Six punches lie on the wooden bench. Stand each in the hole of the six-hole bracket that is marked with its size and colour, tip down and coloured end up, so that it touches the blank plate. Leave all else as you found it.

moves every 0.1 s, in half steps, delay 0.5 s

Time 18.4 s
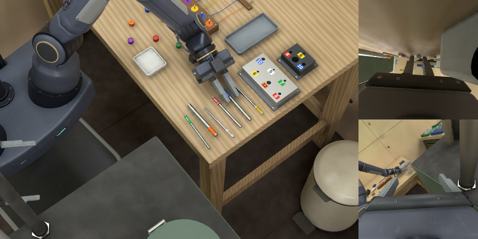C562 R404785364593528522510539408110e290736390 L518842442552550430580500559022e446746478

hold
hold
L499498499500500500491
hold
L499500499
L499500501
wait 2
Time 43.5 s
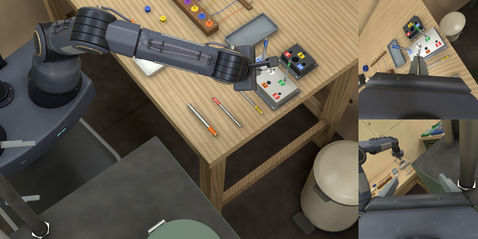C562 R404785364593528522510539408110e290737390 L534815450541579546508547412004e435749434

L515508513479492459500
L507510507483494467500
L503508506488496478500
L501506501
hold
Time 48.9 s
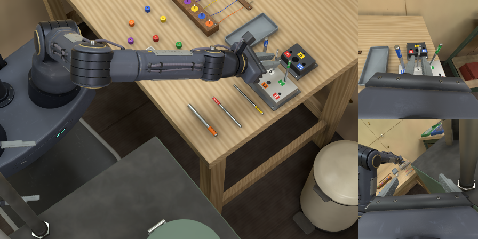C562 R404785364593528522510539408110e290737390 L546824462577550539545500411018e434761418

L474496475501518543500
L476504473501520543500
L477508475498522542500
L480512475498524542500
L483516475499528541500
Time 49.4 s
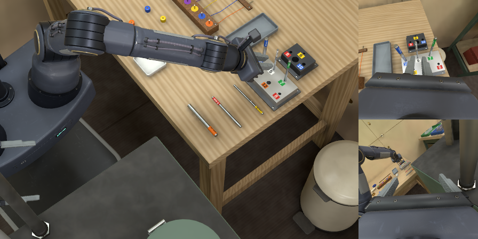C562 R404785364593528522510539409110e290737390 L541821458564569533536511407018e432747434

L484520474499530541500
L486524475499534541500
L487526477499536541500
L488528478499540541500
L491530481501542540500
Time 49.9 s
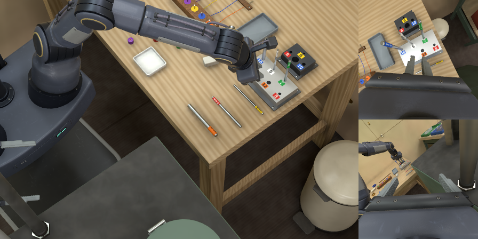C562 R404785364593528522510539408110e290737390 L535822451538589524511521403018e439745447

L492532485501544540500
L494532487502548538500
L495530491504548537500
L495524494505546533500
L497520497506538527500
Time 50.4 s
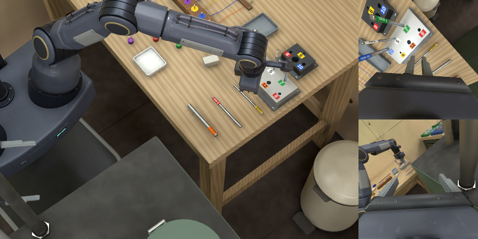C562 R404785364593528522510539408110e290737390 L531829444509598517472518406018e451754449

L499512499503524516500
L499508501
L497502503500502500500
L497500500
hold
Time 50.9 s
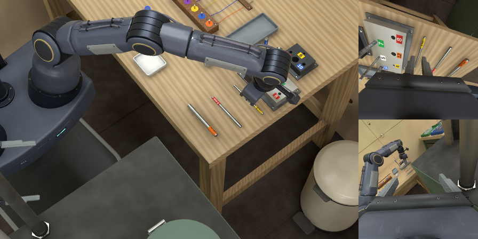C562 R404785364593528522510539408110e290737390 L530837441482596522431504428018e465772447

hold
L497502500
L499508499
L499512499
L497516500
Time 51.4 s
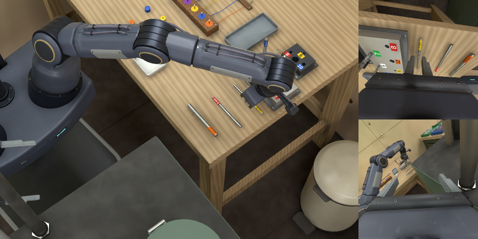C562 R404785364593528522510539408110e290737391 L530840441478594526423500436018e468778446

L499510501
L499506501500500500495
hold
L497502500
L497502500500500500487
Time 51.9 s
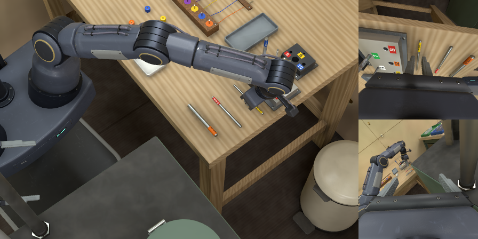C562 R404785364593528522510539408110e290737390 L530841440478594526423500436018e468779446

hold
hold
hold
hold
hold
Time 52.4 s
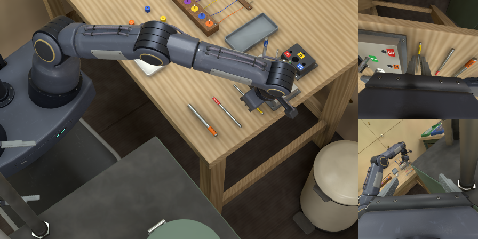C562 R404785364593528522510539408110e290737390 L530843440478594526423500436013e468779446

L499498501
L499492501500500497500
L499482501498498489500
L498470504497494479500
L497462508494490470500
L498458513493488463500
L499456514491488460500
L499458517492490461500
L502458520491490463500e438434521
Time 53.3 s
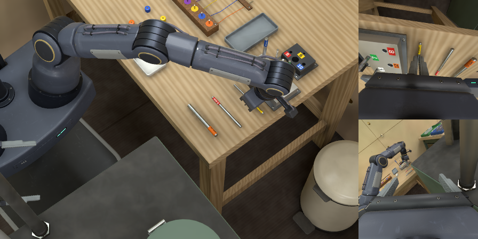C562 R404785364593529522510539408110e290737390 L530842440481595525424502436005e466776446

L503458521491488463500e441444524
L505460523491488463500e443452530
L503462524491490463500e446456533
L502464526488490463500e447462531
L503466527486488461500e450466531
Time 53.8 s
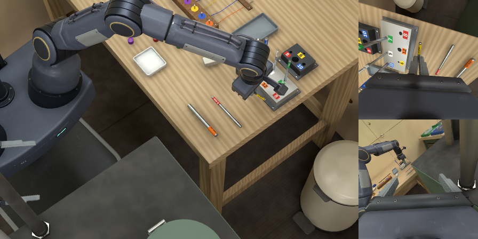C562 R404785364593528522510539408110e290737390 L530832443510598518434520428005e451753451

L506468527485488462500e455472527
L506470524486488464500e461478519
L506476524486488464500e463484507
L506480524485486462500
L506484524482486462500
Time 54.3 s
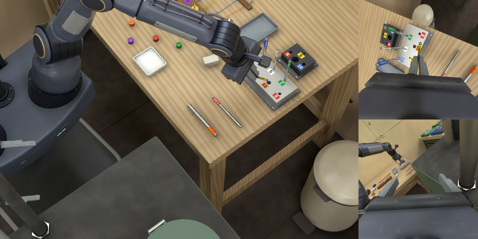C562 R404785364593528522510539408110e290737390 L532822449542590512452533419005e436740459

L505488520481486464500
L505492517479484465500
L504494513478482463500
L502500511475478463500
L502506509473474465500
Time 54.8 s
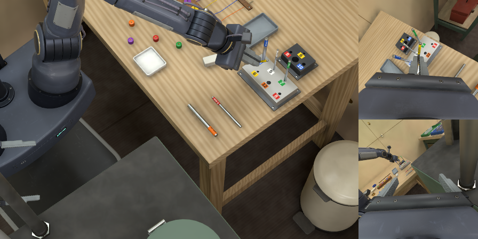C562 R404785364593528522510539409110e290737390 L534815456569572507474534410005e425735462

L504508507473472470500
L503510503476476479500
L500508503484484488500
L499506501493492495500
hold
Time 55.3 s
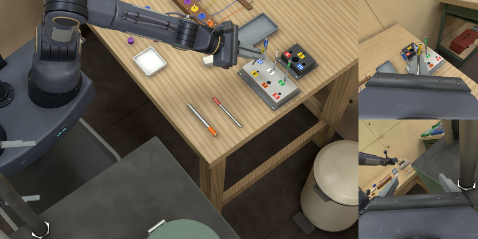C562 R404785364593528522510539408110e290737390 L535814460588548507498519402005e422739442

L499500501
hold
hold
L499502501
L500506503
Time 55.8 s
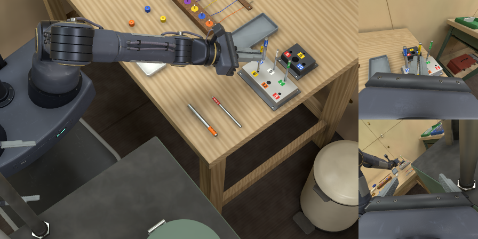C562 R404785364593528522510539408110e290737390 L536816461593534516518500402005e424750424

L500508503
L499506501
L499504501
L499502501
L499502501
L499504501
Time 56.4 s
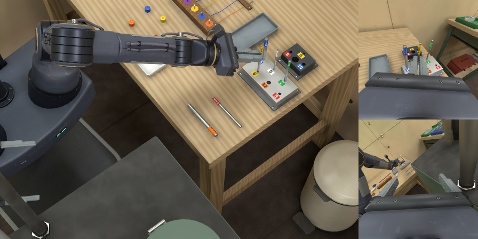C562 R404785364593528522510539408110e290737390 L536817461592534517518500402005e425750424

hold
hold
hold
L499502501
L499508501
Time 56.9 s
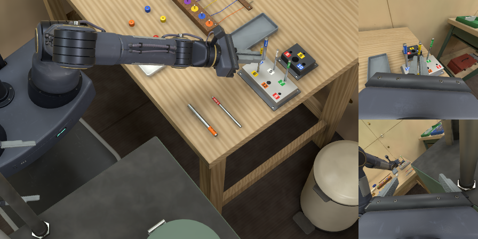C562 R404785364593528522510539408110e290737390 L536818461592534517518500402005e426751424

L499514501
L499516501
L499516501
L499514501
L499510501
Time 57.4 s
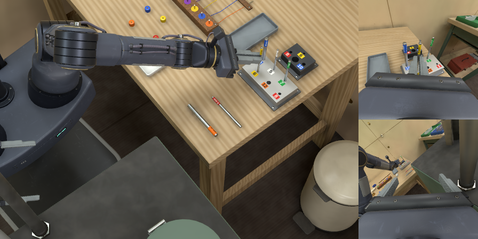C562 R404785364593528522510539408110e290737390 L536819461592534517518500402005e426751423

L499506501
L499504501
hold
hold
L499502501500500500515
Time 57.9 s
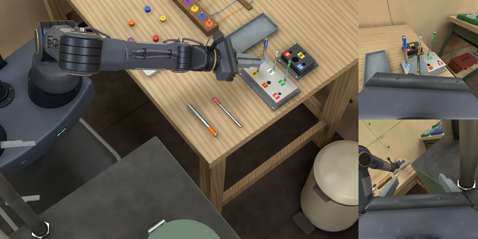C562 R404785364593528522510539408110e290737390 L536824461592534517518500402005e428754422

hold
hold
hold
hold
hold
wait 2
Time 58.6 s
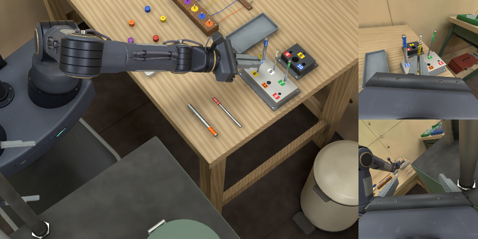C562 R404785364593528522510539409110e290737390 L536824461593533517518500402005e429755421

L497496500499498501500
L492492500493496504500
L483488496478492509500
L478486496464486514500
L472486490452480516500
L471486486448478517500
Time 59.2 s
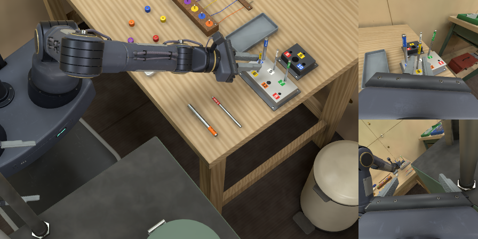C562 R404785364593528522510539408110e290737390 L536825461593534517518500402020e429755421

L470490481448476520500
L470494479447476521500
L470498476445478520500
L471500477444478521500
L473504476445478520500
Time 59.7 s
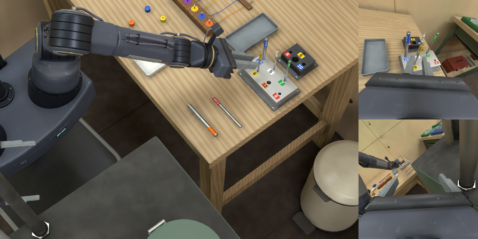C562 R404785364593528522510539409110e290737390 L531822460587546516529479407020e423745431

L473506473445476520500
L475510472447476521500
L477512472447478521500
L479514473447478519500
L479516473447478519500
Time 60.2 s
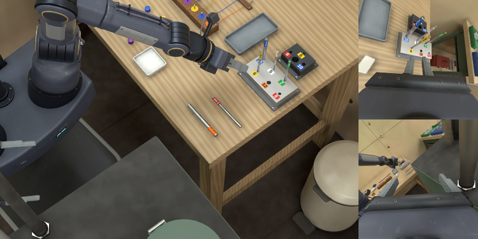C562 R404785364593528522510539409110e290737390 L524821454574567505553446435020e417735448

L479520473445478520500
L480520475445478520500
L483520478448478520500
L484520479447478521500
L485522481445478520500
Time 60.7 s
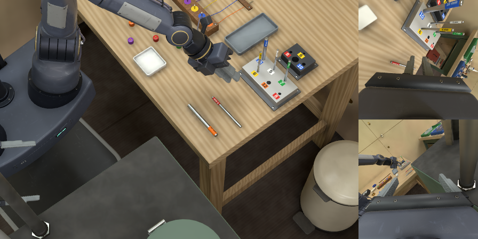C562 R404785364593528522510539409110e290737390 L517824446561577482574436480020e419732463

L487524482447478519500
L489524485447478519500
L493522490447476519500
L497520494449478519500
L499514499460482515500
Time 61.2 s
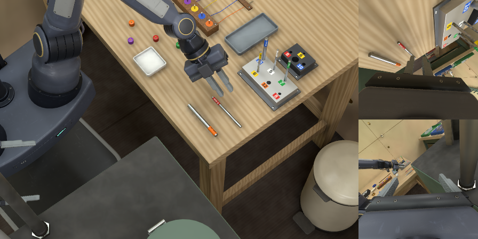C562 R404785364593528522510539408110e290737390 L513830439553573456585454525020e425734478

L499510501475490509500
L497506500487496504500
hold
hold
hold
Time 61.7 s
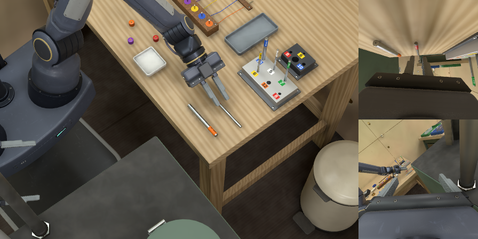C562 R404785364593528522510539408110e290737390 L511836436552556435581490557020e436739477

L499504499
L499510499
L499514499
L500514500
L499510501
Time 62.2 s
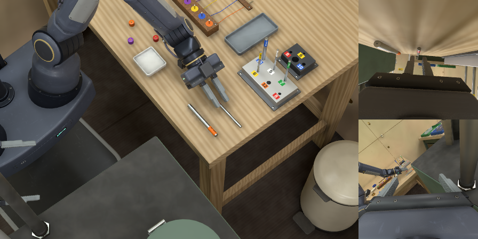C562 R404785364593528522510539408110e290737390 L511838436553550432579500562020e440741476

L499506501500500500495
hold
L499502501
L497502500500500500484
hold
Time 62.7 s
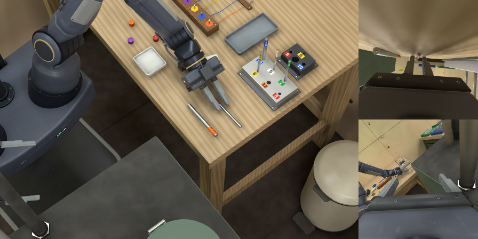C562 R404785364593528522510539408110e290737390 L511841435553550432579500561020e442743474

hold
hold
hold
hold
L499498499
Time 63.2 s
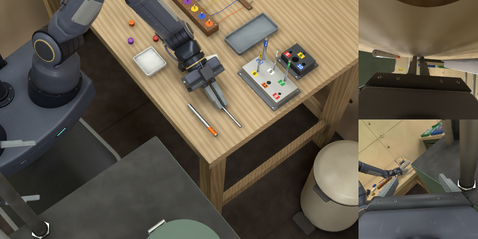C562 R404785364593528522510539408110e290737390 L511842435553550432579500562007e443743474

L499490499506502497500
L501478499518508487500
L506464500531516477500
L513456499544526468500
L521450502553532463500
L531448504557534462500e463480507
L537450505557536465500e472486499
L542452505557538467500e484492488
L548454508555538469500
